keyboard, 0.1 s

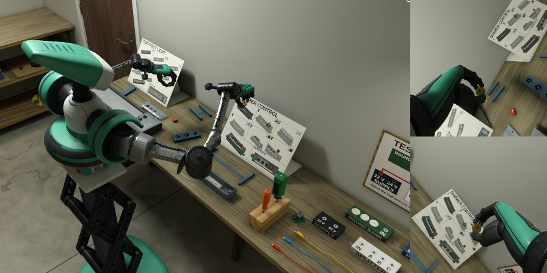R 183 944 1428, 28 94 21, 42 -32 85, 18, tips 15 29 124, 24 61 125, 6 63 125, -10 43 56, -22 42 51. L -171 1066 1781, 26 94 23, -94 30 -18, 17, tips 16 -30 124, 24 -61 125, 6 -63 125, -10 -43 56, -22 -42 51. Base. Camera 2232, 1 62 78, 100 -2 0

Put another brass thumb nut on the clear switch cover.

R> x15 L> x15 B 0 22 0.0
